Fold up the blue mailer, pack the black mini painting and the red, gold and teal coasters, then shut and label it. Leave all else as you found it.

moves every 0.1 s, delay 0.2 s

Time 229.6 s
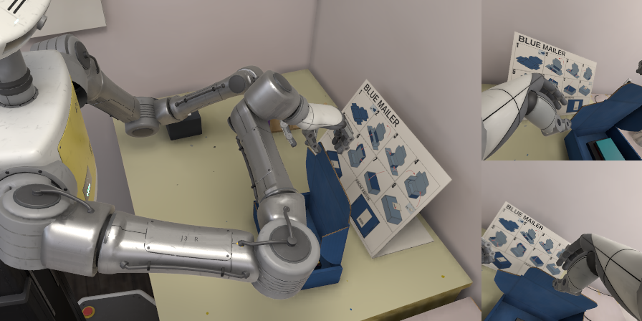C545 R550687451520598504596479517028t515529635i525573636m506573636r489573631e515662357 L543722493518553417402500479030t515473634i525427635m507427635r489426631e426726523

hold
R499499497 L499498498
R499499496 L499498497
R499499496
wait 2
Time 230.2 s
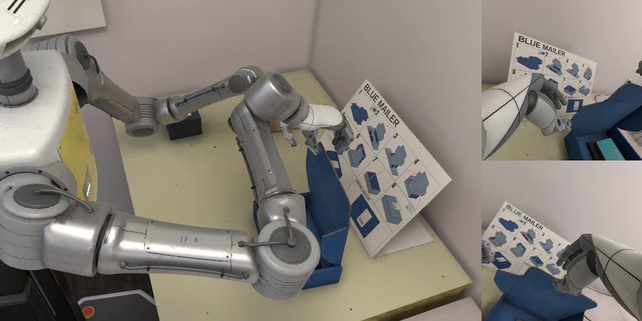C545 R550687450520598504596479517028t515529635i525573636m506573636r489573631e515662356 L543722493518553417402500479030t515473634i525427635m507427635r489426631e426726523

hold
R501502500
R503507500500501500500 L499499498
R504515500e499505500
R504521500t500503500i500498500m500498500r500498500
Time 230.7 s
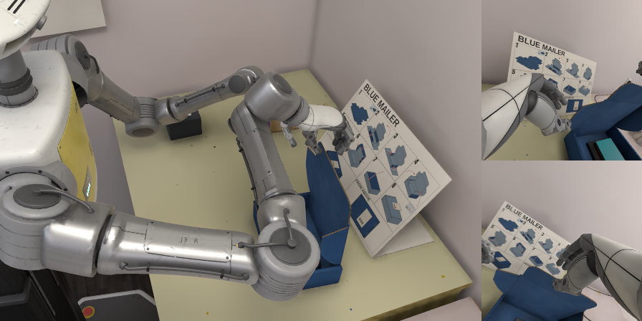C545 R551687450520598504596479517028t515529635i525573636m506573636r489573631e515662356 L543722493518553417402500479030t515473634i525427635m507427635r489426631e426726523

R502522499t501506500i500494500m500495500r500495500
R500520499m500495500
R499513499t501506500i500494500m500494500r500495500
R499506498500500499500t501505500i500494500m500494500r500495500
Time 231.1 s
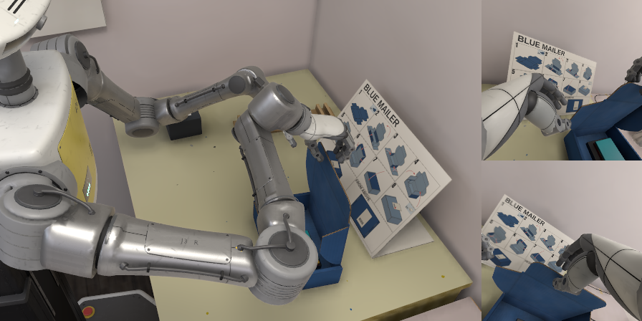C545 R553696451520598504597480516021t516532635i525569636m506570636r489570631e514667356 L543722492518553417402500479030t515473634i525427635m507427635r489426631e426726523

R498501498t501505500i500494500m500494500r500495500
R498500498501500499500t501505500i500494500m500494500r500495500
R498499499501500499500t501505500i500494500m500494500r500495500
R498499499t501505500i500494500m500494500r500495500 L500499498
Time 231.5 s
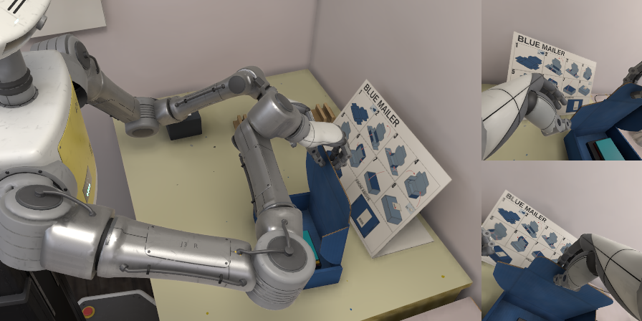C545 R552699451521598504596479516008t517538635i525562636m506563636r489564631e514668355 L543722492518553417402500479030t515473634i525427635m507427635r489426631e426726523

R498499499500500499500t501505500i500495500m500495500r500495500 L500499495
R498500498t501507497i499495498m500498498r500493500 L501500490
R498500498t502522491i498489495m500495497r500497499 L503501482
R498500498500500499500t504534483i496483491m499491495r500494497 L505501476
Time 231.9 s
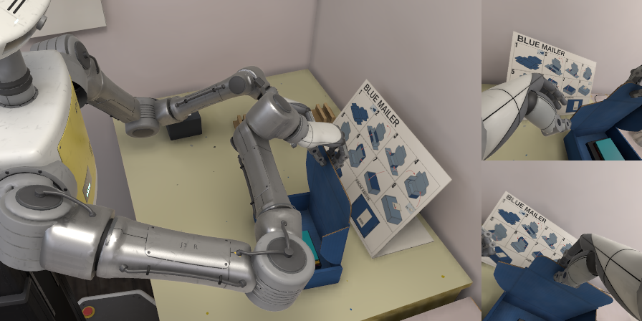C545 R552699451522597505596477516000t517541635i525557637m507558636r489559632e514669355 L544722491518553417402500479030t515473634i525427635m507427635r489426631e426727522

R498500498t505536481i496482491m499491495r500493497 L505501476
R498500498t504536482i497481491m499490495r500494497 L504501480500501500500
R498501499t504535482 L502500487
R498503499t504535482r500494497 L500500493
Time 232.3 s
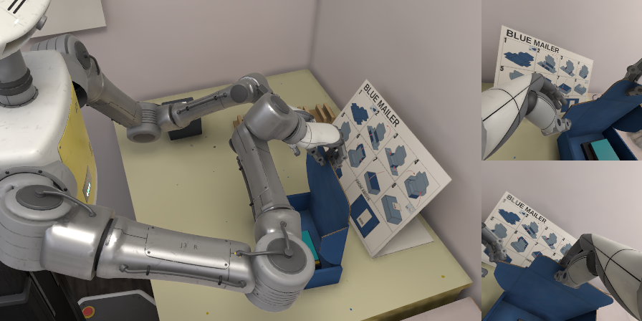C545 R552699450523597504596476516000t517543634i523556635m506557635r489558632e513669355 L546723483517553417402500479030t515473634i525427635m507427635r489426631e429728517

R498504499t504535482
R499505499t504535482i498480490r500494498
Rt504534482
Rt503534482
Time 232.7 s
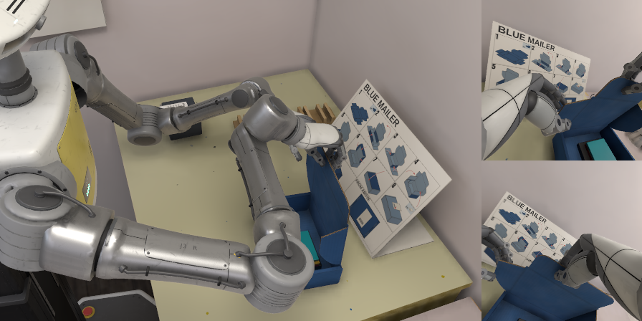C545 R551700450524597505596476517000t517544634i522556635m506557635r489558631e513669355 L546723480517553417402500480030t515473634i525427635m507427635r489426631e429729516

Rt503535482i496482491
Rt503534482r500494497
Rt503534482
Rt503534483i497481491
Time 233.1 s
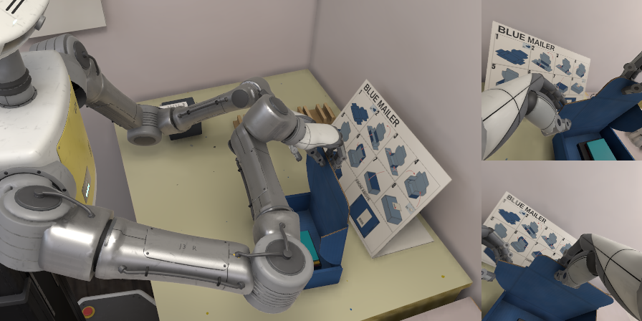C545 R551700450524597505596476516000t517544634i523556635m506557635r489558632e513669355 L546723480517553417402500480030t515473634i525427635m507427635r489426631e429729516

Rt503534483 L497499499
Rt503534483i497481491 L493499499
Rt503534483i494482492 L486499498500499499500
Rt503534482i494482491r500495498 L478499496
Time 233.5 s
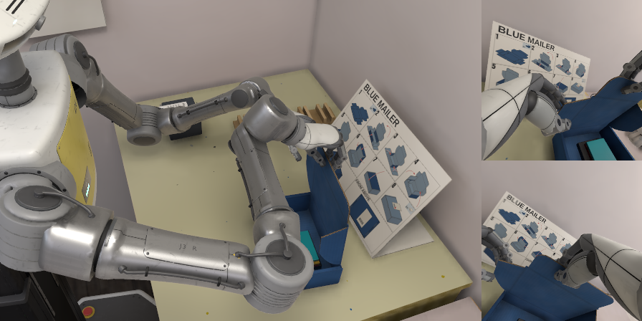C545 R551700450524597505596476516000t517544634i527556635m506557635r489558631e513669355 L545723480517553417402500480030t515473634i525427635m507427635r489426631e429729516

Rt503534483i495481491 L475500491500498499500
Rt503534483 L476500487501498498500e479512486
Rt503534483 L481500486501498498500
Rt503534483 L488499487500499499500i500505499
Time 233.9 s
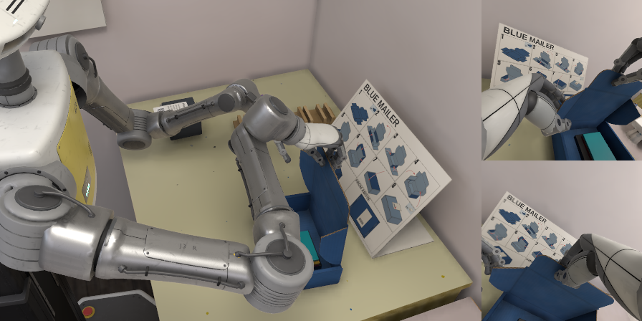C545 R551700450524597505596476516000t517544634i525556635m506557635r489559631e513669355 L536723477520553418403502477032t515473634i525422636m507426635r489426631e419733513

Rt502534482i495482491 L494499491i500507499
Rt502534482 Li500508498
Rt502534483r500494497 Li499509498
Rt502534482 Li499509498
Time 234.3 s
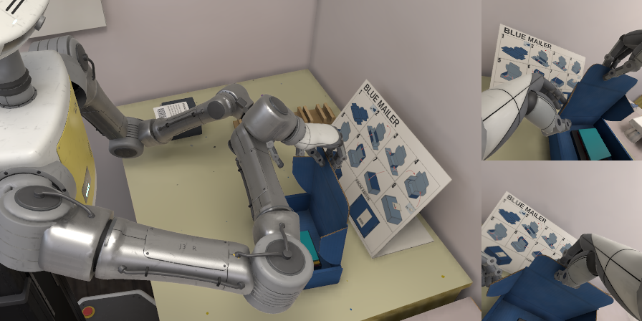C545 R551700450523597505596476516000t517544634i526556635m506557635r489559631e513669355 L533723474522553418403503476032t515473634i525422636m507427635r489426631e416735510

Rt502534482 L499500499500500500500i499509499
Rt502534483r500495498 Li500508499
Rt502534483
Rt502534483 L500499498
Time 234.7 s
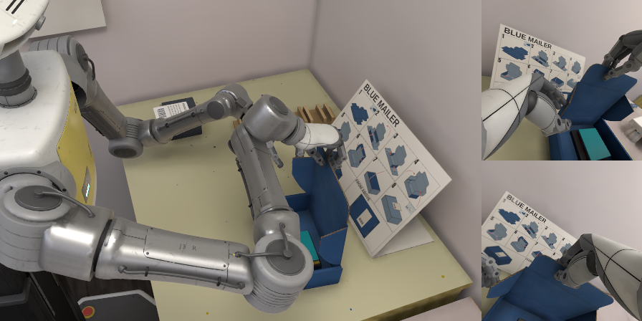C545 R551700450523597505596476516000t517544634i527556635m506557635r489558631e513669355 L533723474523553418403503475029t515473634i524427635m507427635r489426631e416735510

Rt502534483 Li500504499
Rt502534483
Rt502534483 Li500502499
Rt502534483 L499500496
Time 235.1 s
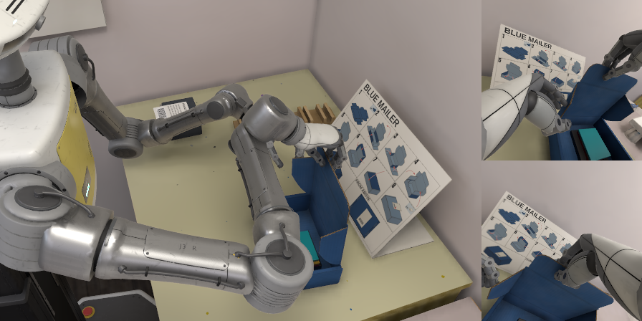C545 R551700450523597505596476516000t517544634i527556635m506557635r489559631e513669355 L533723474522553418403503475029t515473634i525429635m507427635r489426631e416735510

Rt502534483i494481491 L498500491500499499500i500501499
Rt502534483 L497501485500497497500
Rt502534483 L497501478501494495500i500501500
Rt502534483 L498501474502490494500i500500501e489513459
Rt502534483r500494497 L500502472502487492500e485513454
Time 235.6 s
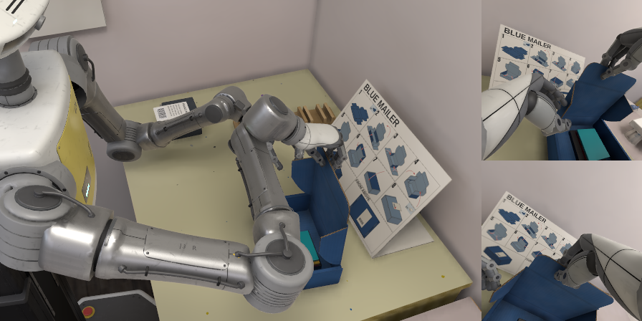C545 R551700450523597505596476516000t517544634i525556636m506557635r489559631e513669355 L532724471527552419404505472029t515473634i525429634m507427635r489426631e413738503

Rt502534483 L504502473502485490500e485510452
Rt502534483 L508502474502484489500i500499500e488508450
Rt502534483 L512502476502485490500e493504452
Rt502534483i496480490r500495498 L515503479502487492500e500501456
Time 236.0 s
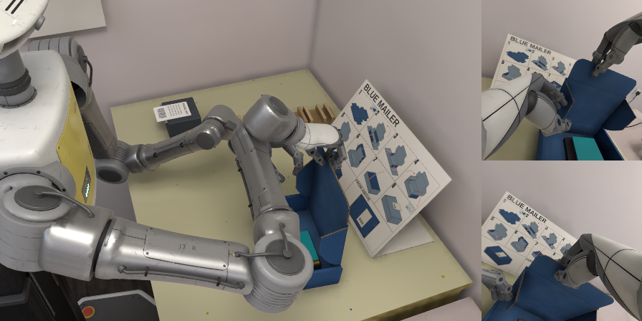C545 R551700450523597505596476516000t517544634i525556636m506557635r489559631e513669355 L533724461548550428413517454029t515473634i525429635m507427635r489426631e407742484

Rt502534483 L515502484501490494500e505499467
Rt502534483 L513501489501494496500i501498500e507499481
Rt501534483 L509500493i501497500e507499493
Rt501534483 L505500497500499499500e505500502
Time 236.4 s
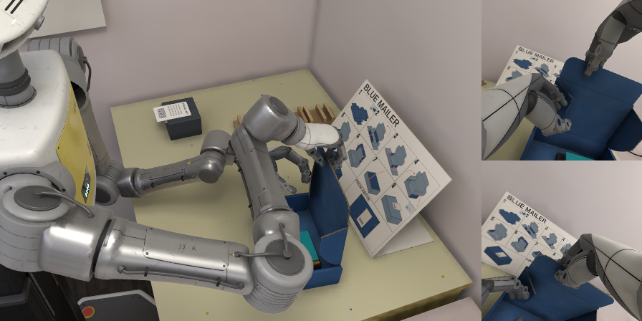C545 R551700450524597505596476516000t517544634i524556636m506557635r489559631e513669355 L539725455563546438423526442029t515473634i524428635m507427635r489426631e407743472

Rt501533483 Lm500498501e504500505
Rt501533483 Li500501500
Rt501533483 Lm500497501
Rt501533483 Lm500496501
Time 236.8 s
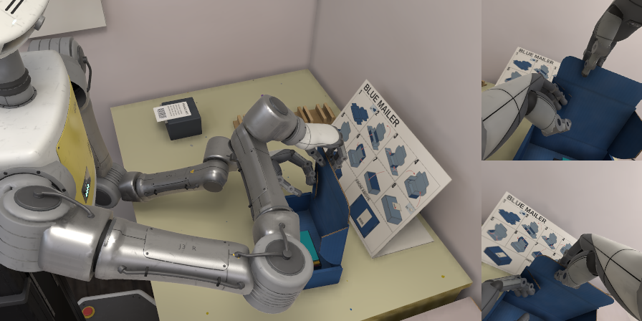C545 R551700450524597505596476516000t517544634i524556636m506557635r488559631e513669355 L541725453566545440426528439029t515473634i525426635m506428635r489426631e408743470

Rt501533483
Rt501533483
Rt500533483 Lm501496501
Rt500533483
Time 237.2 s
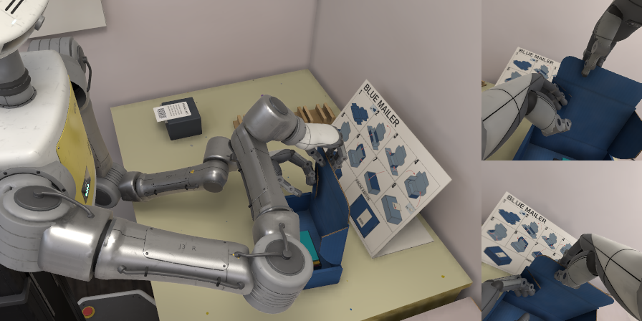C545 R551700450524597505596476516000t517544634i524556636m506557635r488559631e513669355 L541725453566545440426528439029t515473634i525427635m506428635r489426631e408743470

Rt500533483 Lm501495502
Rt500533483
Rt500533483
Rt500533483
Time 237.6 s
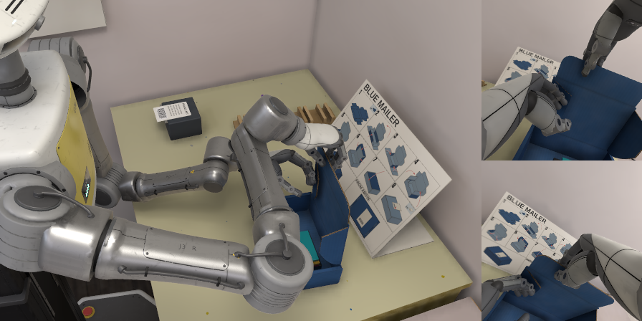C545 R551700450524597505596476516000t517544634i524556636m506557635r488559631e513669355 L541725453566545440426528439030t515473634i525427635m507426636r489426631e408743470

Rt500533483 Lm500496500
Rt500533483
Rt500533483
Rt499533483
Rt499533483 L500499501500501500500
Rt499533483 L498499502500502500500m500496501e501500515
Rt499533483 L493499505500504502500e500500531
Rt499533483 L487498509499506504500e498499547
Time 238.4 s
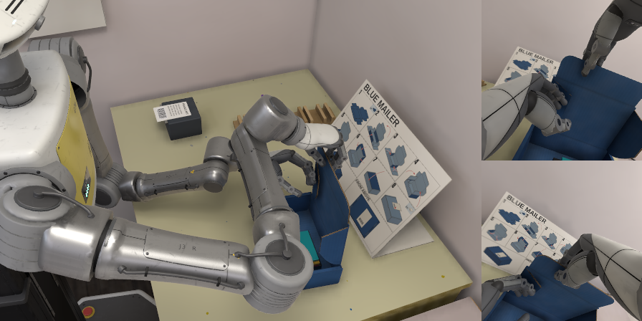C545 R551700450524597505596476516000t517544634i524556636m506557635r488559631e513669355 L541725453566545439425528440030t515473634i525427635m507426635r489426631e408743471

Rt499533483 L484498514499509506500e498495561
Rt499533483 L483498517498513507500m500502500
Rt499533483 L485497520498516509500i500498501m500503499
Rt499533483r501494497 L487497523498517510500m500503499
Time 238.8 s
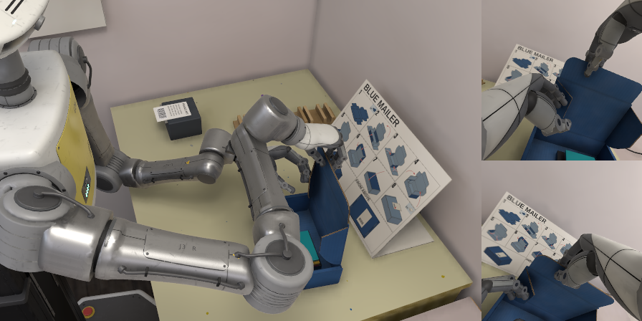C545 R551700450524597505596476516000t517544634i524556635m506557635r488559631e513669355 L536725457556548433418522447031t515473634i525428635m507423636r489426631e406741495

Rt498533483 L490497526499517510500
Rt498533483 L492497528499515509500m500501500
Rt498533483i497481490r500495498 L495497526499511508500i500501500
Rt498533483 L497497518499507505500
